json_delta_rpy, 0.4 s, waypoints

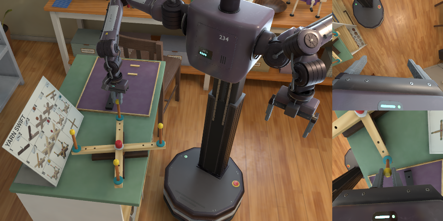R 298 -384 988, 6 5 -100, 30 -95 -3, 21. L 331 360 1328, 0 0 -100, 0 100 0, 110. Base. Camera 1098 418 2084, -58 -38 -72, -56 83 1

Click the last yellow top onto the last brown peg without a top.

{"right": {"position": {"x": 6.9, "y": 4.9, "z": 21.4}, "rotation": {"roll": -2.5, "pitch": 3.3, "yaw": -0.1}, "grip": 0.00}, "left": {"position": {"x": 0.6, "y": -0.7, "z": 0.4}}, "base": {"forward": 0.1, "left": 0.1, "turn_left": 0.0}}
